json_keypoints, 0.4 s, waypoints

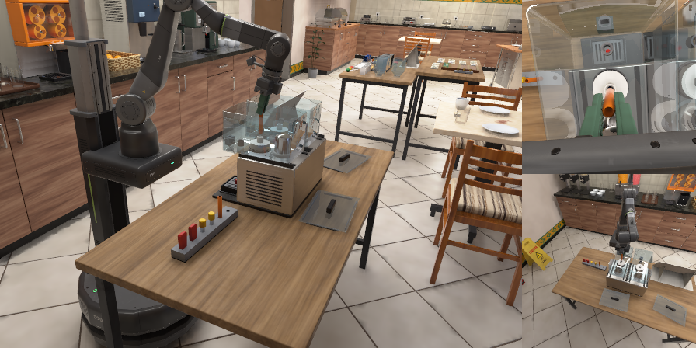R 524 115 345, -24 0 -97, 1 100 0, 13. Base. Camera 1081 -1108 714, -37 83 -42, 90 42 4
{"arm": {"points": [553.5, 115.0, 461.0, 524.2, 98.4, 344.6, 524.4, 131.2, 344.5]}, "base": [0.0, 0.0, 0.000]}

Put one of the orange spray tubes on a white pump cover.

{"arm": {"points": [552.5, 115.1, 459.4, 523.2, 104.6, 343.0, 523.4, 125.1, 342.9]}, "base": [0.0, 0.2, 0.000]}
